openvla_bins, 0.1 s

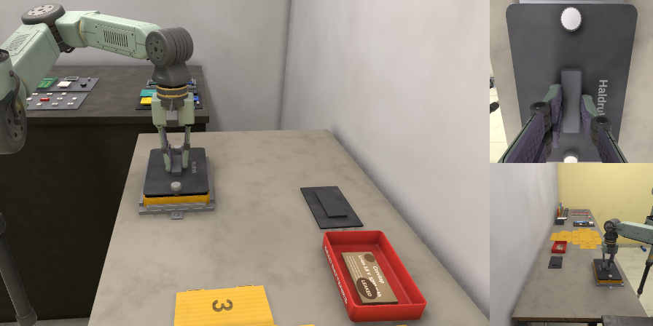R -152 -7 835, -3 88 47, 99 -4 14, 21. Base. Camera 459, 3 -88 -47

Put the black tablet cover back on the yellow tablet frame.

128 129 128 128 128 128 24 128 128 128
